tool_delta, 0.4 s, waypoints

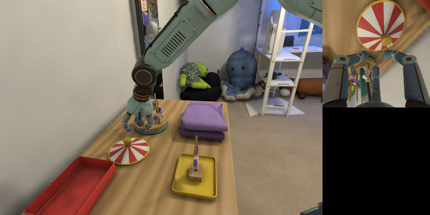R -122 355 595, -27 92 29, -86 -36 36, 44, tips 0 -30 147, 26 15 147, -26 15 146. Base. Camera 464, -3 43 90, 100 7 0

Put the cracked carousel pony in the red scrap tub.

R431496484516484452499t500500500i500500500m500500500 B500500500
